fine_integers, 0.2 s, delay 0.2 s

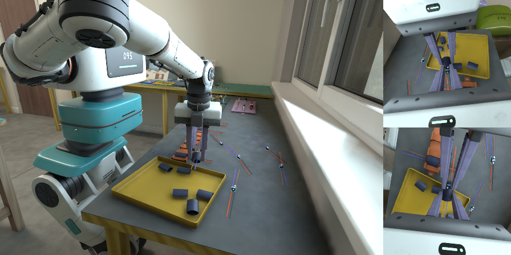R 402 -46 72, -2 10 -99, 98 17 0, 30. L 394 -5 83, 12 -69 -72, -98 -17 0, 16. Base. Camera 545 -613 378, -26 90 -34, 96 29 3
40152,-4594,7158,-19654,-23438,-1032,3023,39396,-488,8271,19424,-16295,7895,1624,0,0,0

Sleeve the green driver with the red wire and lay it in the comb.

40146,-4583,7165,-19655,-23439,-1031,2737,38933,2320,7271,19418,-16293,7893,1624,-1,-5,1
